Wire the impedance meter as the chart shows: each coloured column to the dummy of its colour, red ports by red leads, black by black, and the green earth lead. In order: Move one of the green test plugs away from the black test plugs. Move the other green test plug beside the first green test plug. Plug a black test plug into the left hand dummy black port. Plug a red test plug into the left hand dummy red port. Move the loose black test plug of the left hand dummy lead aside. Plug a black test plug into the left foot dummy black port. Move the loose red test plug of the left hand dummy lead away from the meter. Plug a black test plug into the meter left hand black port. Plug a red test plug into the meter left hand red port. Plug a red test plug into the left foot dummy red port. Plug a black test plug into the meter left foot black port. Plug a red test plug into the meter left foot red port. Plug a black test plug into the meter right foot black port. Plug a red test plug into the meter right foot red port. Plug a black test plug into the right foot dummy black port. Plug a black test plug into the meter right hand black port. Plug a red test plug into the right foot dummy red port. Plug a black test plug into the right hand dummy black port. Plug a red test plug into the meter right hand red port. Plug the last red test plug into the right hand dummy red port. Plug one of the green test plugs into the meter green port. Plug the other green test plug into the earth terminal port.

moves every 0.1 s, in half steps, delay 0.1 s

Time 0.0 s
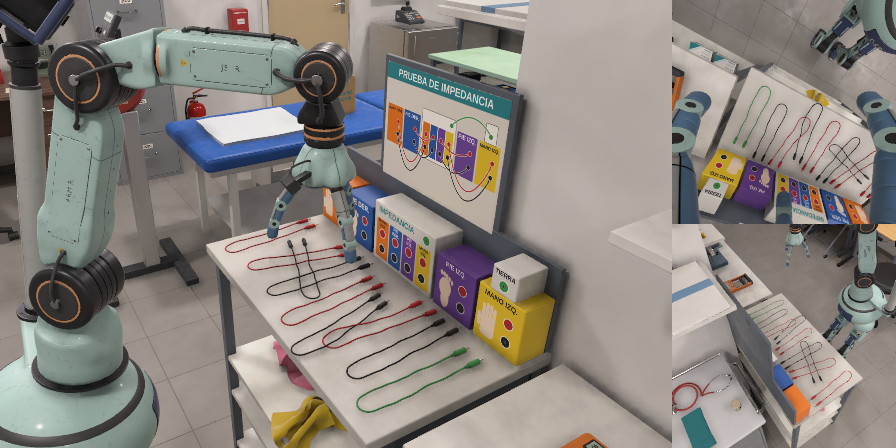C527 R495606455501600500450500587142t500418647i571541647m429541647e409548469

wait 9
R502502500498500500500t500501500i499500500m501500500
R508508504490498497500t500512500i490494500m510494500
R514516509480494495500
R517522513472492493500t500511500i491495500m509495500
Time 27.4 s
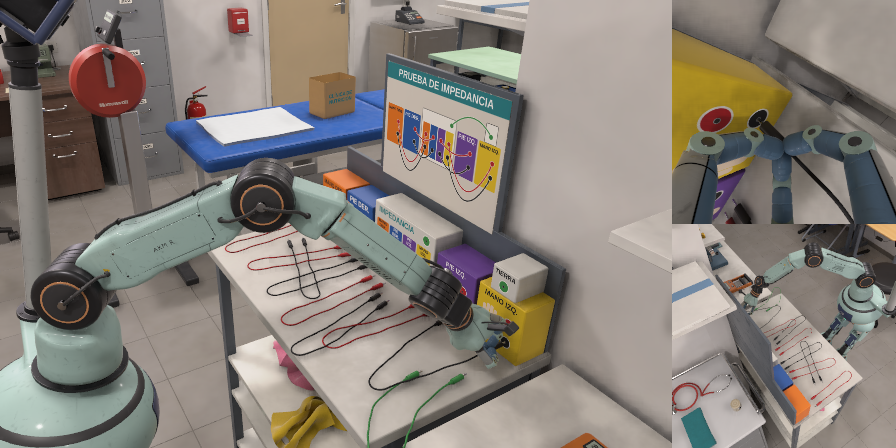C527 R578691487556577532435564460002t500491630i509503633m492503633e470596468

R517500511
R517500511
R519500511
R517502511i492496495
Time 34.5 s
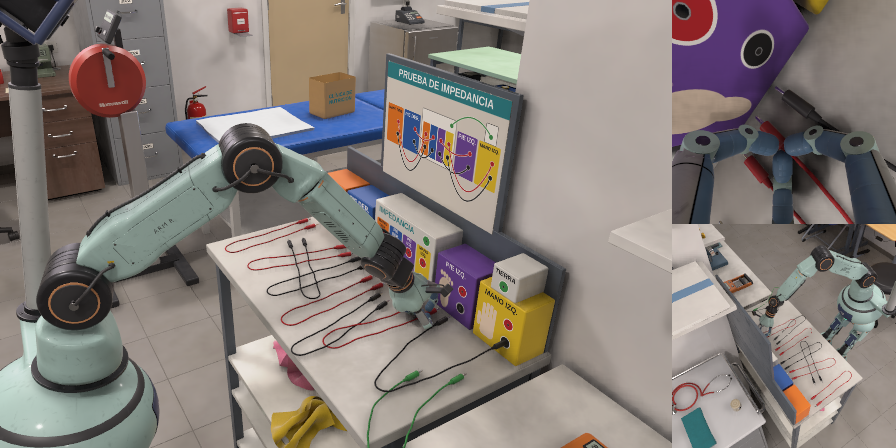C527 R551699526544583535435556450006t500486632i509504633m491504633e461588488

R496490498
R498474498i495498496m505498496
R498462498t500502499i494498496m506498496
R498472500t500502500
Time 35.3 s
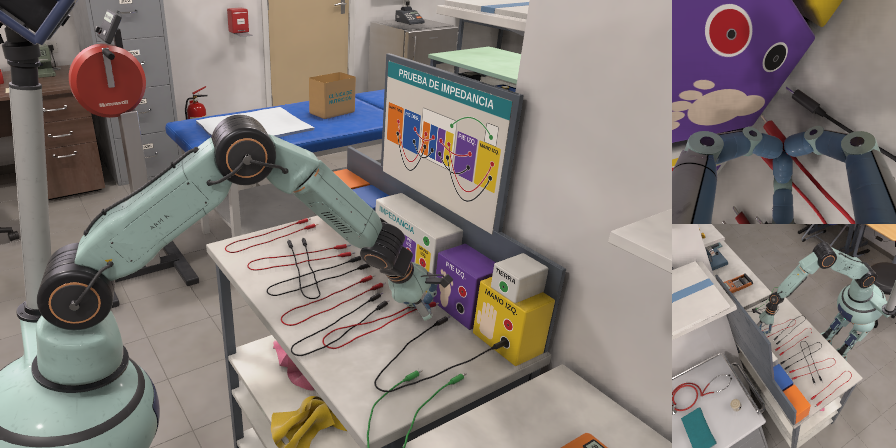C527 R550693526544583535435556449004t500490630i509504632m491504632e459583487

R516480469502502498500
R529462437504504498500t500501500i493498496
R536452412506504496500
R541452398508504494500
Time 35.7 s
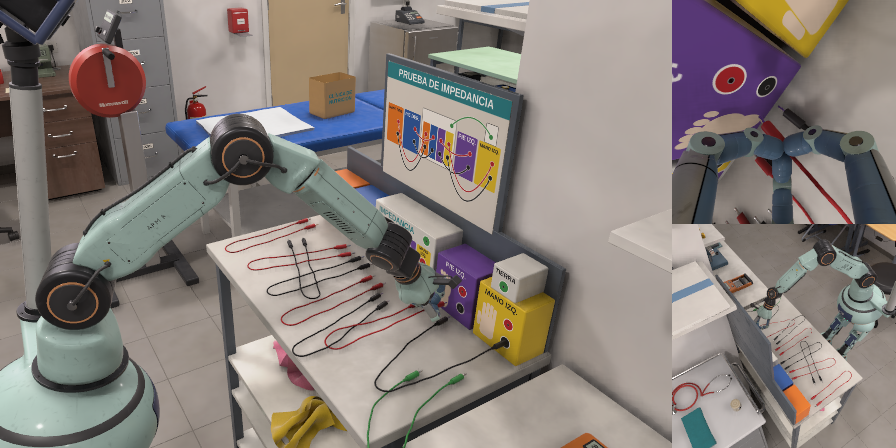C527 R556686514546581536434559452002t500491630i509503632m491503632e458581481

R547458392510504495500m507498496
R549468392508504494500
R549480398508504492500
R548490412508504492500
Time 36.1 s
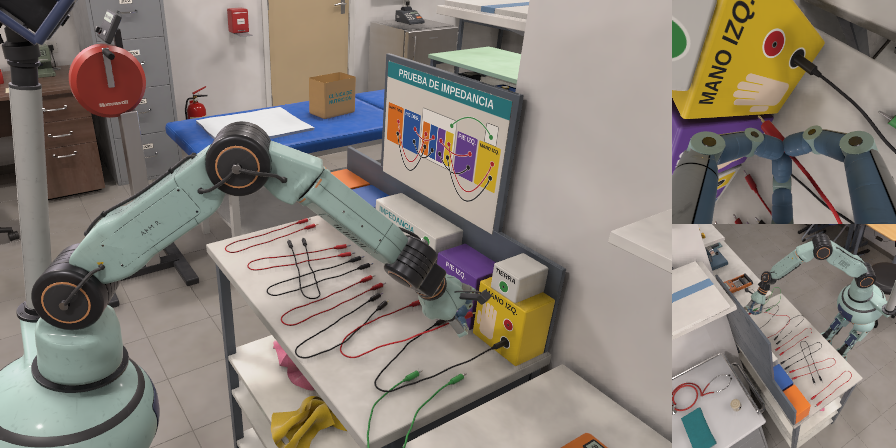C527 R566678492551576540436565459002t500491630i509503632m491503632e461582469

R545500444504502494500
R539508474502500496500
R522508493
R508502498
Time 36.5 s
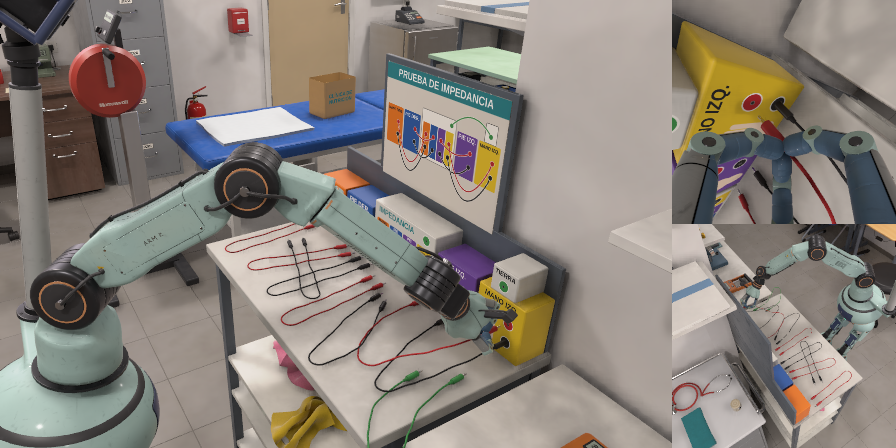C527 R574679484553574542438568461002t500491630i509503632m491503632e466589464

R500498500500502498500
hold
hold
R506502504500502498500
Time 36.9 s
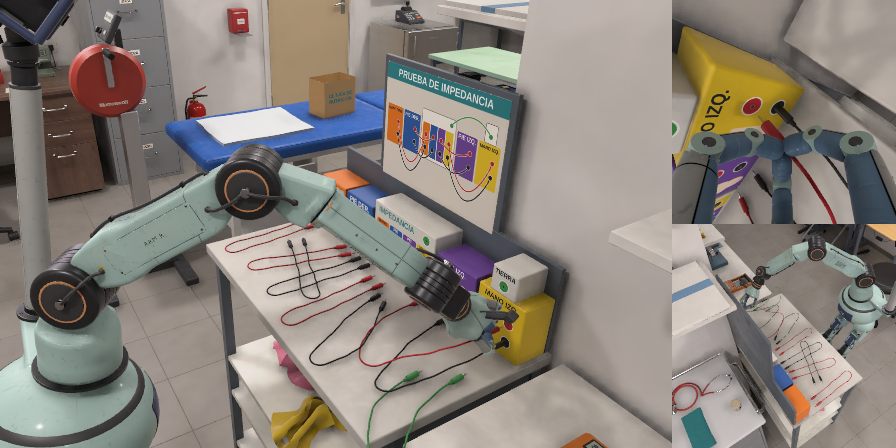C527 R574679484554573541438568461002t500491630i509503632m491503632e465588464

R510500506
R512500507498504498500
R512500507498504496500
R510502508
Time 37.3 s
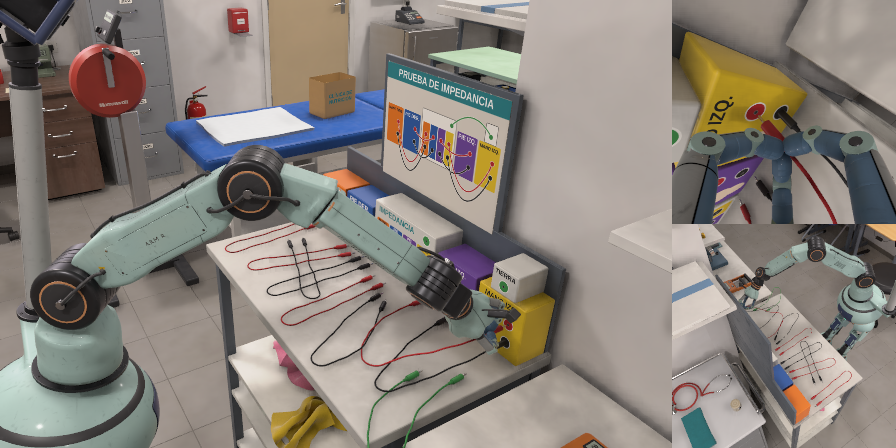C527 R577679485557572539438569462002t500491630i509503632m491503632e466589466

R507506510
R508504508
R508500504
hold
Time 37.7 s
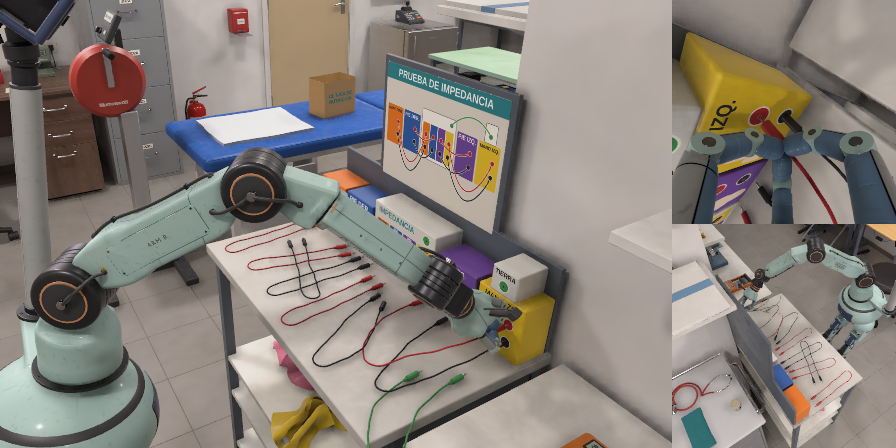C527 R578679487557572539438569463002t500491630i509503632m491503632e467591466

hold
hold
R506500504
R514500509
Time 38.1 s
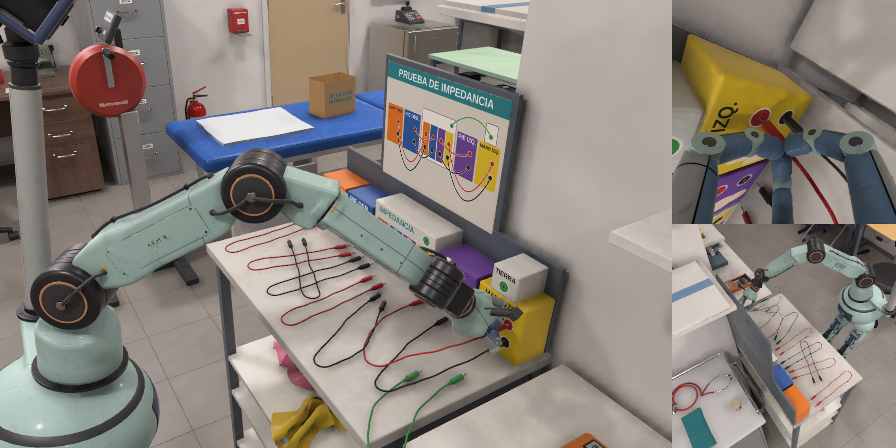C527 R579679487557572539438569463002t500491630i509503632m491503632e467591466

R517500511
R517500511
R517500513t500500501
R515500511
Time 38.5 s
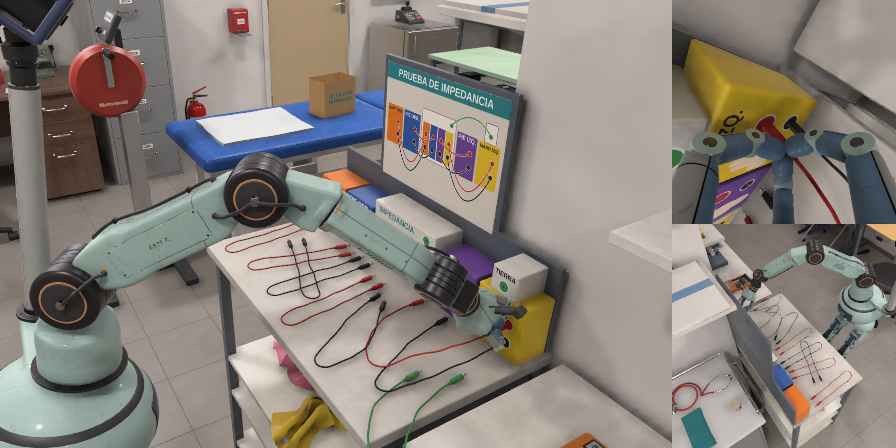C527 R581679488557572539438569463002t500492629i509505632m491505633e468593467

R508502506
R504504504
R500504502
R496504500
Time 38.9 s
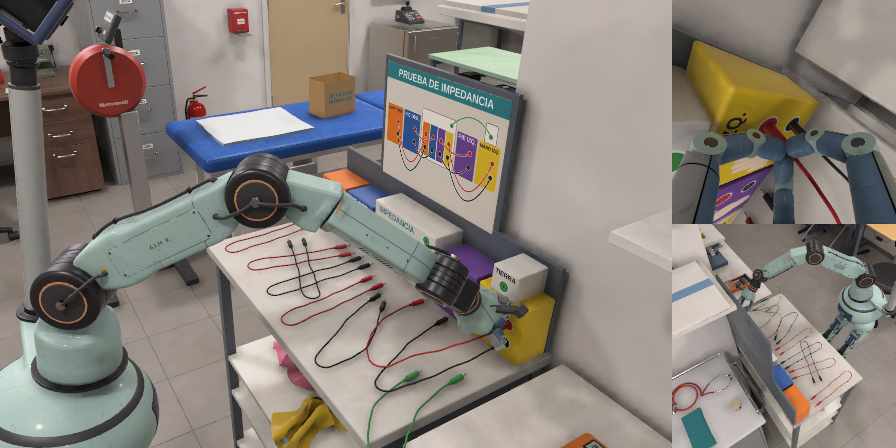C527 R581679488557572539438569463002t500493629i509505632m491504632e468593467

R496502500
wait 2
Rt500500501i494498496m506498496
Rt500497501i498501498m501501498
Rt500493502i503503499m496504499
Rt500493503i505504500m495505500
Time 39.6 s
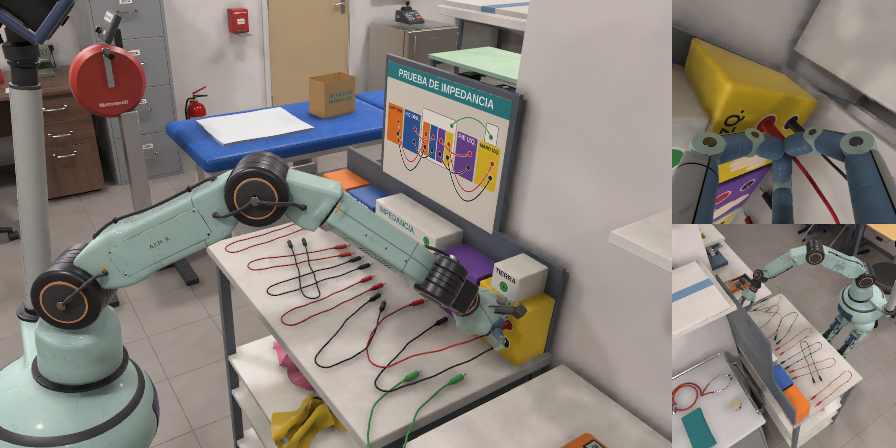C527 R581679488557572539438569463004t500490630i509504632m491504632e468592467

Rt500493503i505505501m494505501
Rm497502501
Rt500499500i501501500
hold
R492494494
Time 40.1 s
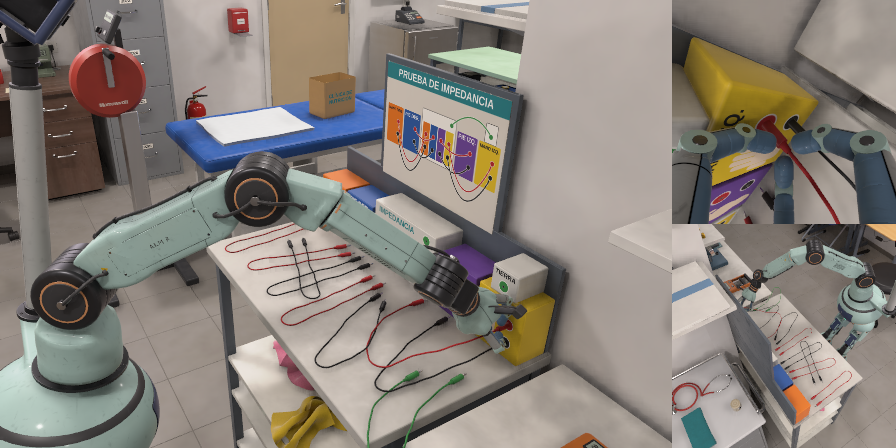C527 R581679488557572539438569463016t500484633i514508633m486508632e468592467

R479482485
R467474478
R461474478
R469480482
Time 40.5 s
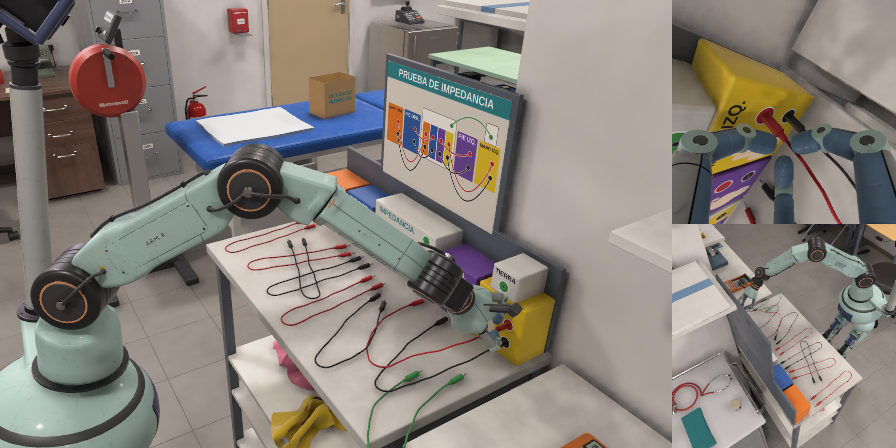C527 R576675485558572539439570463016t500484632i514508633m486508632e463585465

R486490491
hold
hold
R500502500
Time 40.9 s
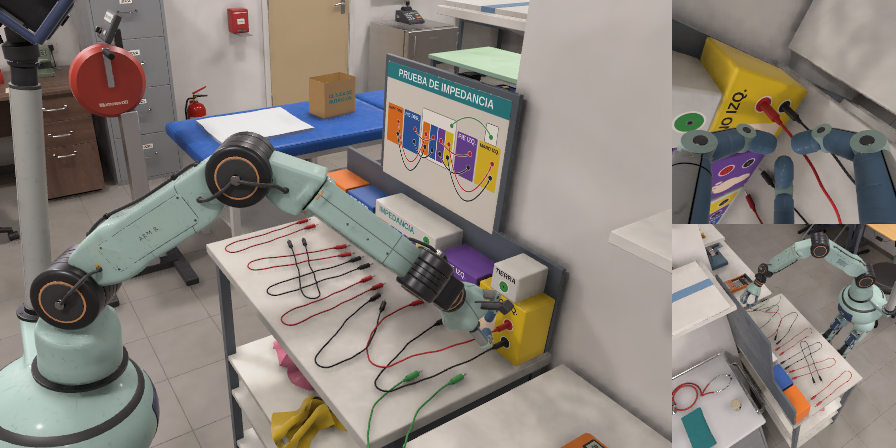C527 R573673483557572539439570463016t500484632i514508633m486508632e462583465

R496502504498500502500t500505500i496498500m504498500
R480506531496498506500t500502499i498499499m502499499
R465514560494496510500t500504500i496498500m504498500
R454524578489496511500t500501499i498499498m502499498
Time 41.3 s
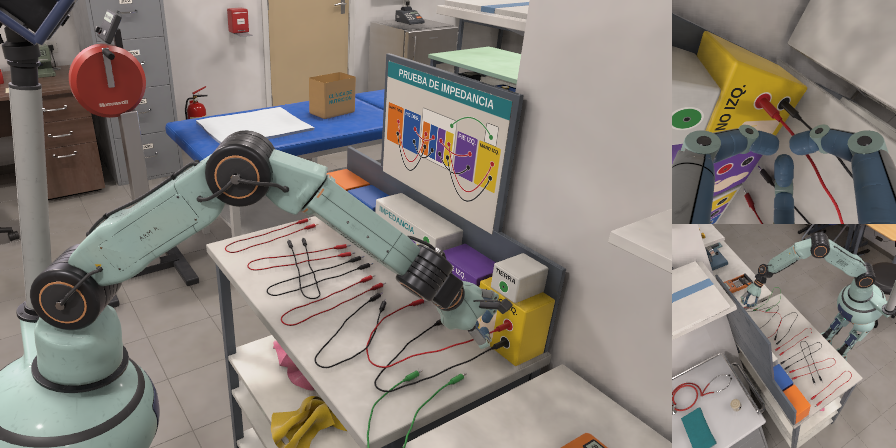C527 R570675487555574538437567461011t500487632i512507632m488507632e461582468

R450532586487496513500t500502501i498499501m502499501
R450542586489494513500t500501499i498499499m502499499
R452550580489492513500t500499501i501500501m499500501
R456552570489494511500t500502499i498498498m502498498
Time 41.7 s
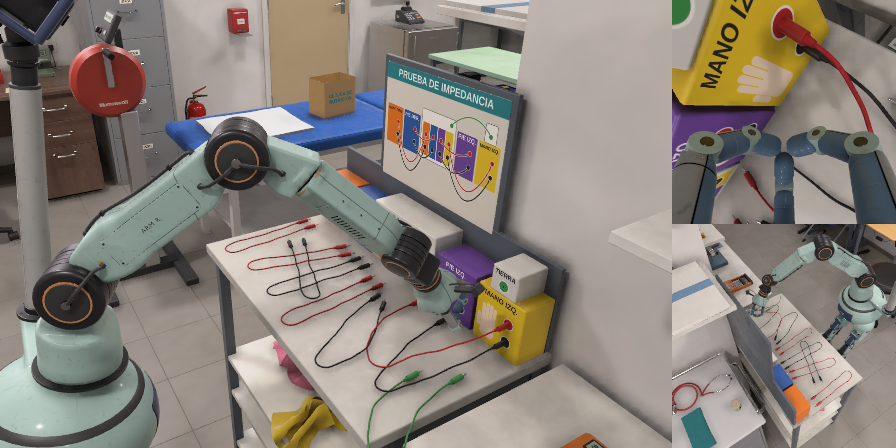C527 R559683505546582534433557453006t500489632i509506632m491506632e459581478

R465548558492494508500t500500501i500500501m500500501
R478530535
hold
R500500500500500502500
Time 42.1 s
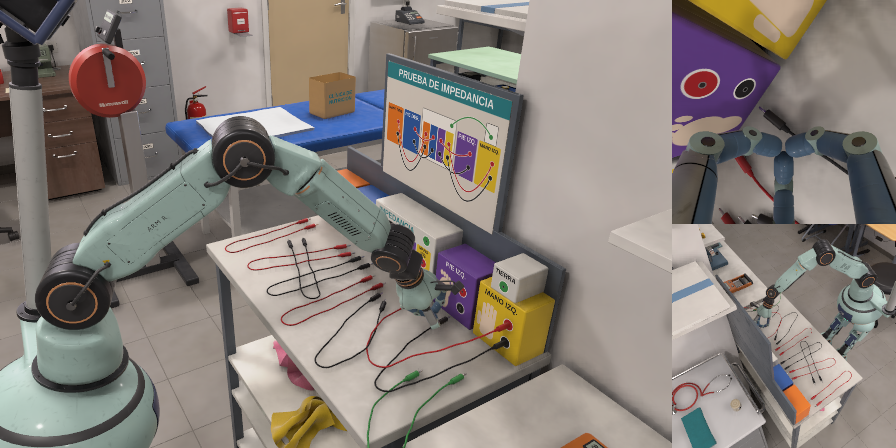C527 R552691515541586531432552448006t500489633i509505633m491505633e459583483

hold
hold
R508510506502500498500t500494500i505503500m495503500
R513520511504502494500t500493500i506503500m494503500
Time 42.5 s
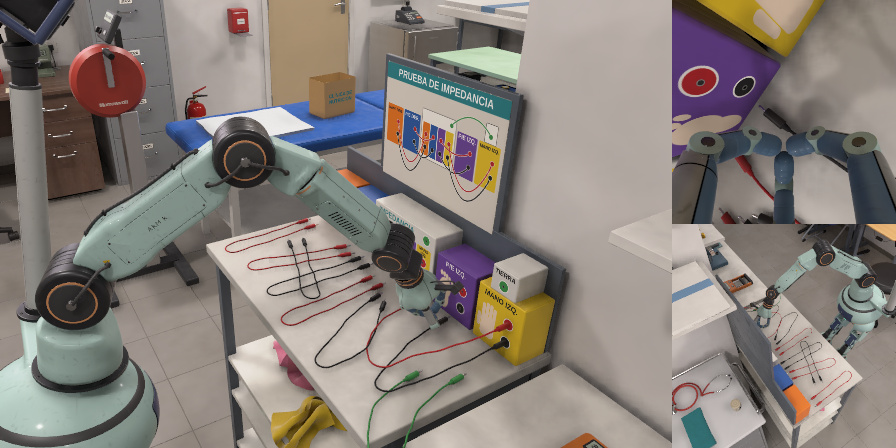C527 R553691515541586531432551448006t500489633i510506633m490506633e460584483

R515524513504502494500
R513524511504502494500m497502500
R512522509
R506522504
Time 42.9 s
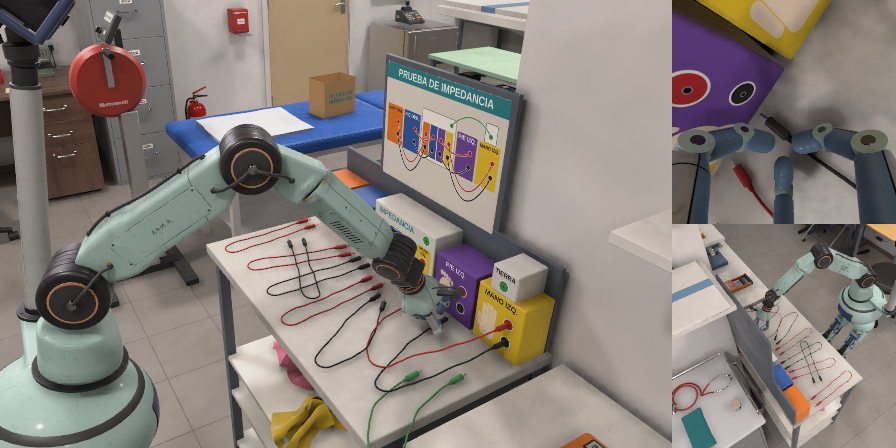C527 R556696518544583533433555450019t500482633i515508633m485509633e463588484

R504520502
R504516502
R502514502
Ri500501500
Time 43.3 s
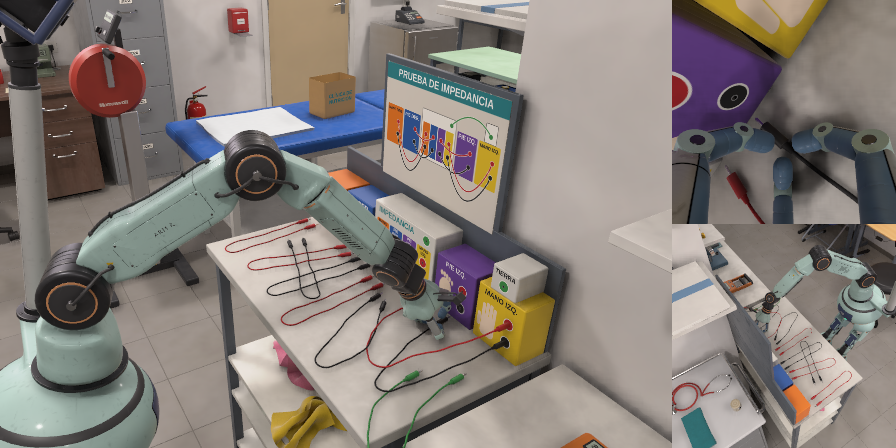C527 R556699518544583533433556450019t500482633i515507632m485507632e464590484

Ri500502501
Ri500503501m499504502
R504512504500500498500t500505500i496500501m504501502
hold
Rt500505500i495499500m504500501
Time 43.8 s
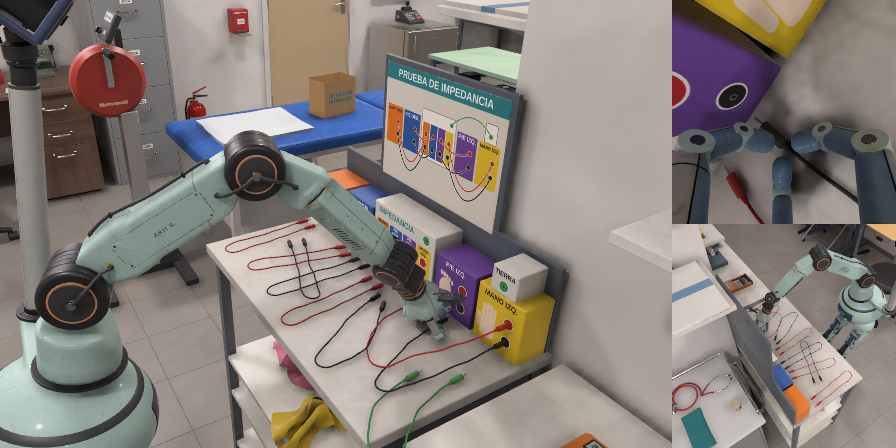C527 R556699518545583533433556450016t500484633i515507633m486506632e464589484

Rt500500499i495499500m505500501
Rt500499500i495498500m505499500
Ri500501500
Rm505500500
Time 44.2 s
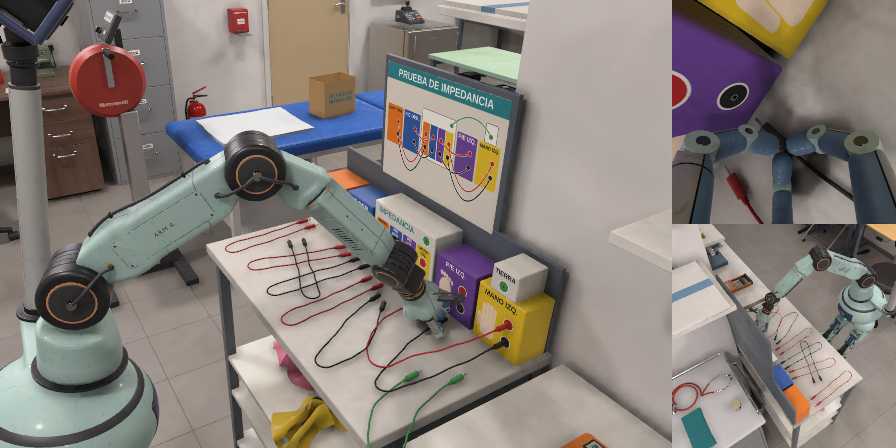C527 R556699518545583533434556450008t500485632i510504633m490503632e464590484

Ri499501500m501502501
Rt500501500i496499499m503501499
Rt500503499i494498497m504500497
R502510500
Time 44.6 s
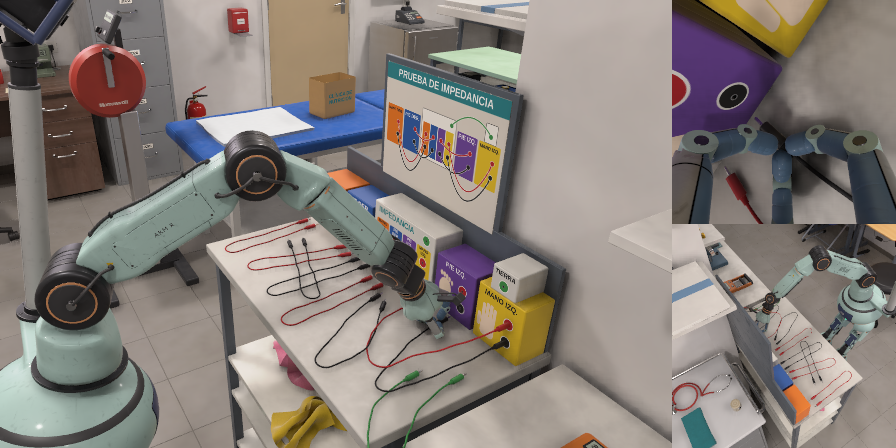C527 R556699518545583533434556450007t500485632i510504632m491503632e464590484

R498504500i494498497m505499497
R494494498i494498496m506499496
R494476496
R494462498t500503499i494498496
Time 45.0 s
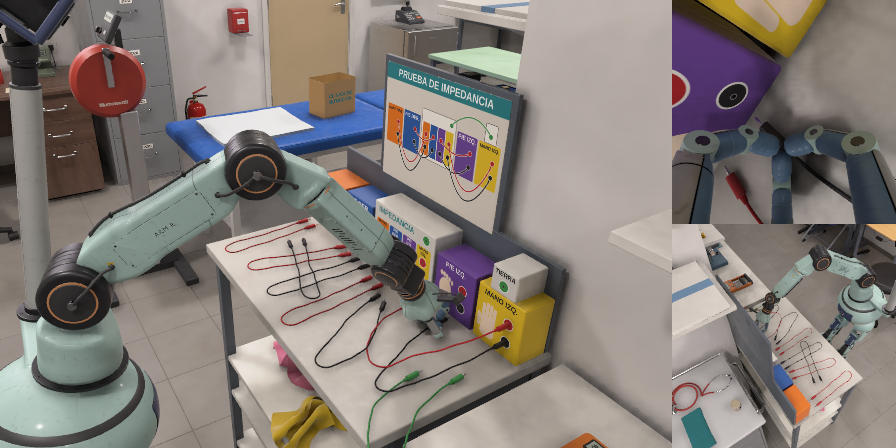C527 R556698518545583533434556450006t500487631i509504632m491503632e462588484

R496472498
R500490500
Ri493497496m507498496
R500500500
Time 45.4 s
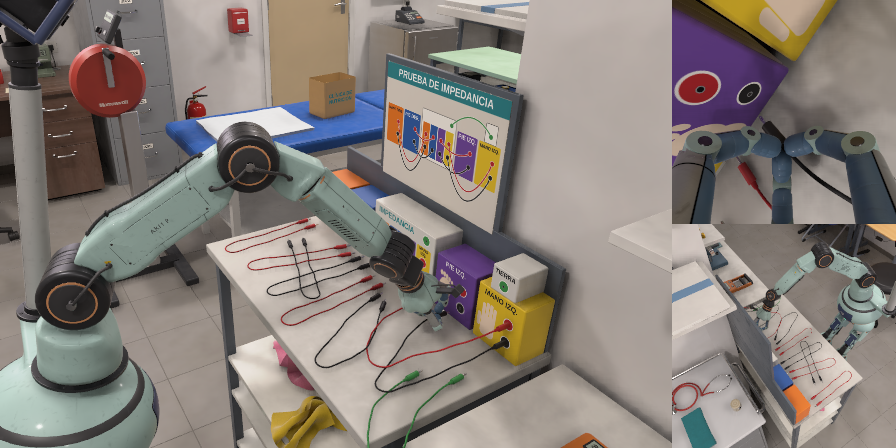C527 R555693518545583533434556450005t500488630i509504632m491503632e461585484

hold
R494502510500498500500
R483506525500496500500
R478512533500494500500
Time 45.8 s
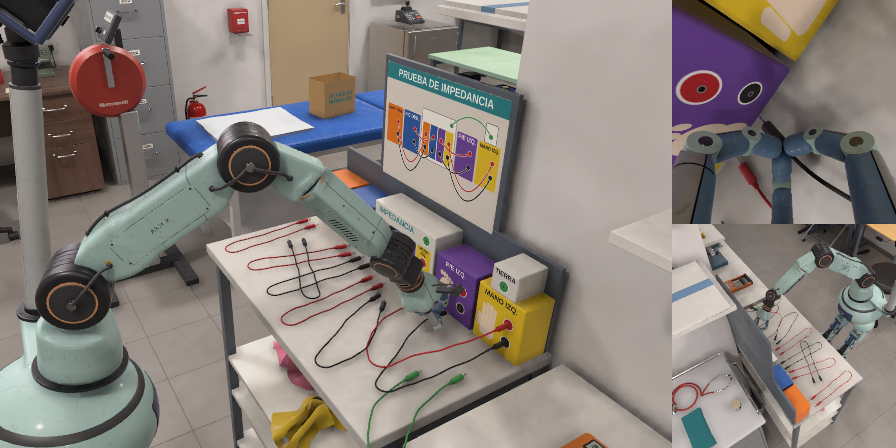C527 R554694519545583534434556450004t500489630i509504633m491503633e461585485

R478518531500494500500
R483522523
R487524515
R494518508
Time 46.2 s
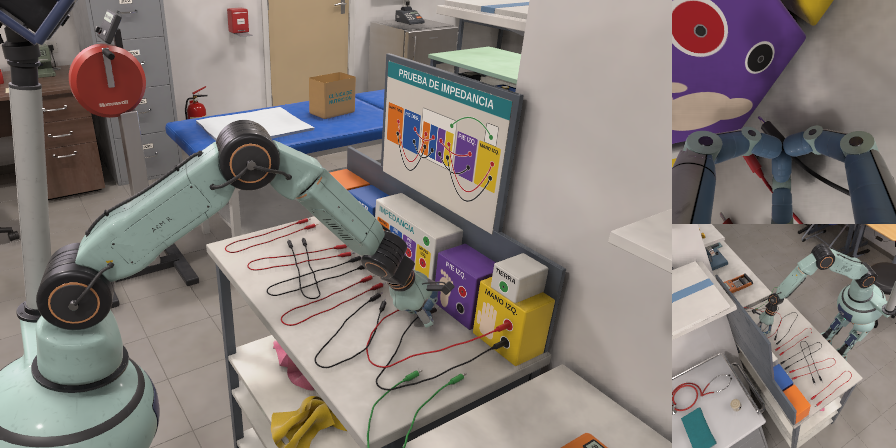C527 R550697525544583535436556448004t500489630i509503633m491503633e461586487

R498508502500498500500t500501500
hold
hold
hold
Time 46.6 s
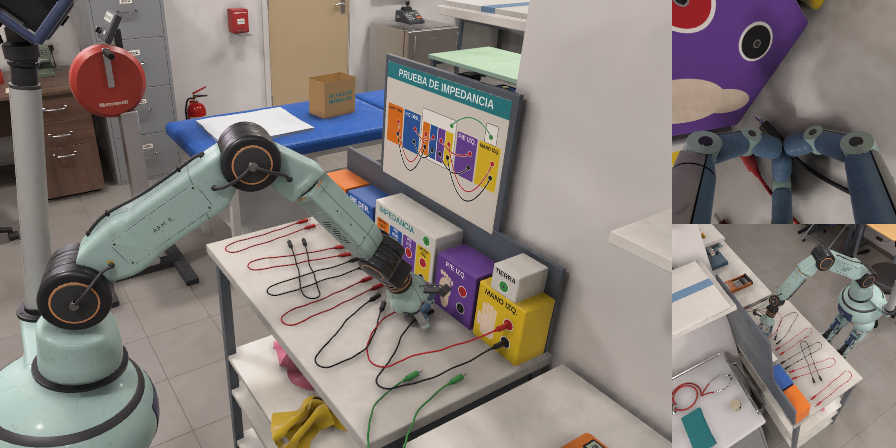C527 R549699526543583536436556447004t500489630i509504633m491503633e461587487

Rt500499501i497500497m503501497
Rt500495502i503503499m497504498
Rt500493503i506505500m494506500
Rt500493503i507505500m493507500
Ri507505501m493507502
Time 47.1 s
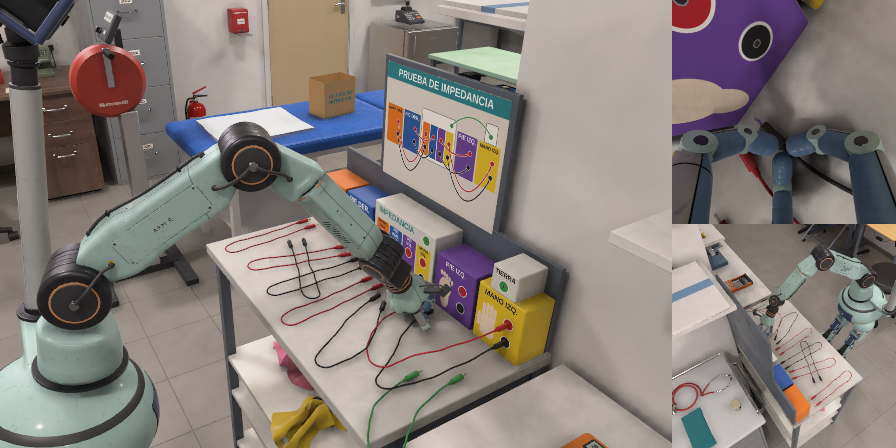C527 R549699526543583536436556447013t500483632i513506632m488505631e461587487

Ri506505501m494507502
Rm494506502
R500502500m495506503
R496492498t500501500
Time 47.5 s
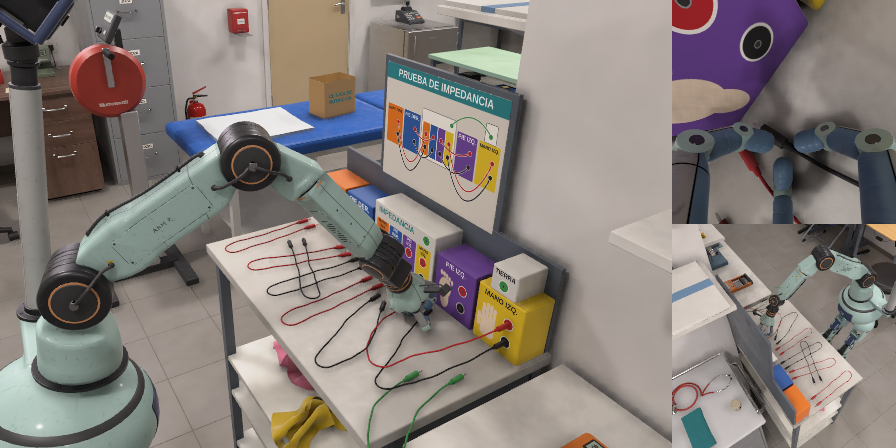C527 R549698526543583536436556447022t500481633i517509632m484508631e461586487

R492480494i501502502m497505503
R485472485i499500501m499502501
R475472479i498498500m502498499
R471474475i497498499m503497499
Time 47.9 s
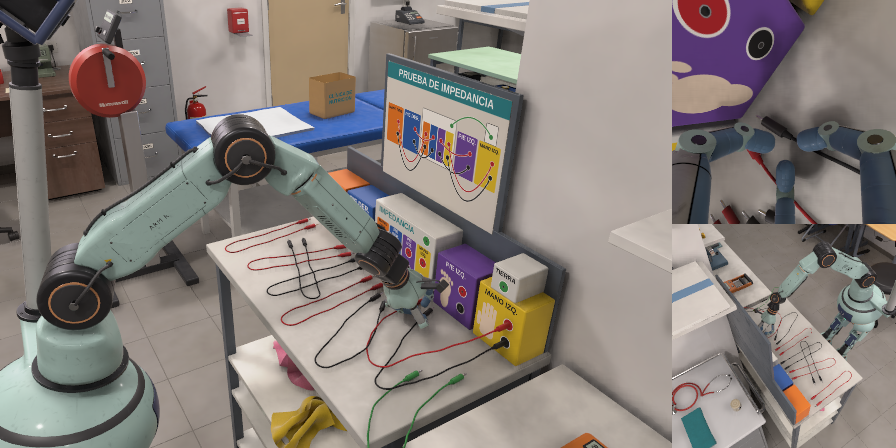C527 R546693523544583536436556447024t500482633i518511633m481512634e457581486

R469482476m503497499
R481492487
hold
hold
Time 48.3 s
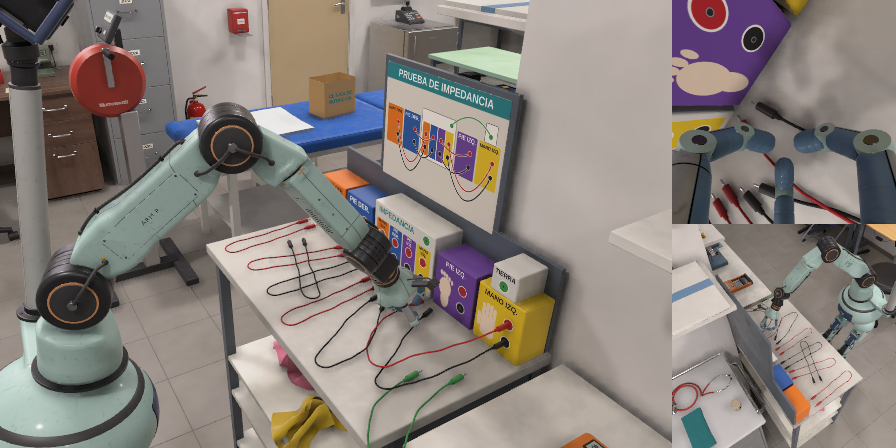C527 R542691520544583536436556447020t500482633i516509633m484509633e454577484

hold
R480496505498480502500
R457492514496460502500
R445492517494452502500
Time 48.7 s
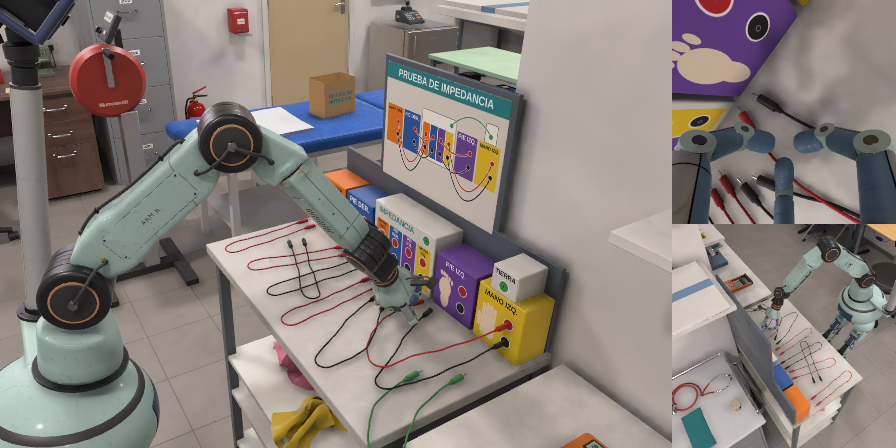C527 R537690521538583540444555438020t500482633i516509633m484509633e453576483

R443498519494448504500
R443506517496448506500
R451510514498454506500
R472506509500472504500
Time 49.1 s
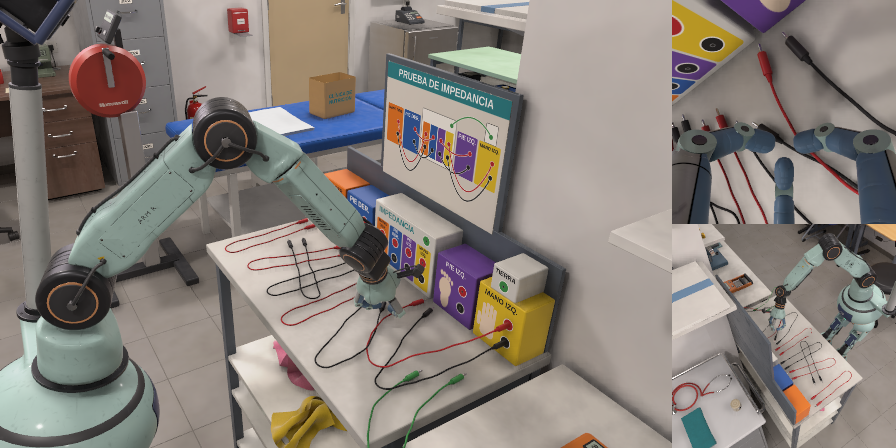C527 R525691525520586548469552420020t500482633i516509633m484509633e452575483

R490502503
hold
hold
R503512512504498500500
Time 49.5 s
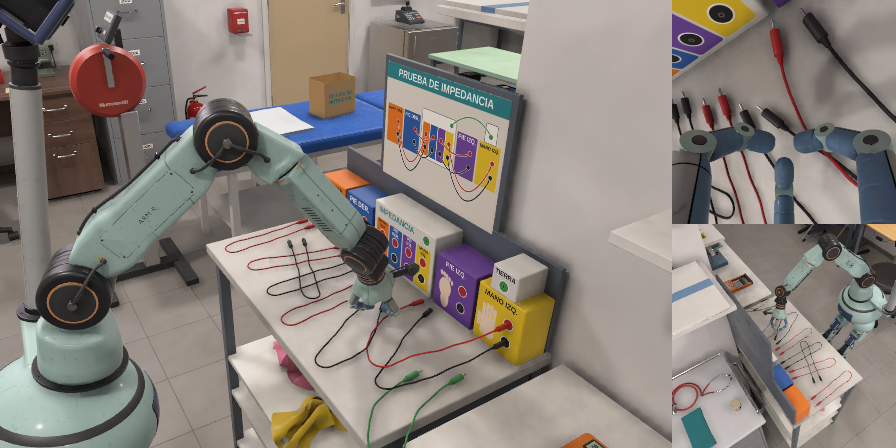C527 R524691525517586549472552419020t500482633i516509633m484509633e453575483

R507524524506496498500
R507530526506498498500
R505528520504500498500
R503526512504500498500
